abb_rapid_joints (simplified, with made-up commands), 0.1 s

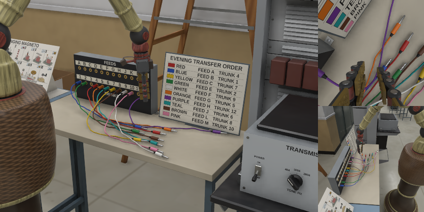R joints 7 40 23 83 -4 31 39, 676 -83 140, 5 -4 -100, -67 -74 0, 23. Torso joints 425. Base. Camera -649 -1320 803, 70 61 -36, 65 -76 -1
MoveAbsJ [6.5,40.2,23.1,82.5,-4.0,30.7,39.2], v10, fine, tool0;
g_MoveTo 22.7;
Set_torso [424.5];
Set_base [0.0,0.0,0.0];

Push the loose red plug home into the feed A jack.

MoveAbsJ [9.9,40.1,23.3,82.4,-4.2,31.8,48.5], v300, fine, tool0;
Set_base [0.1,0.0,0.0];
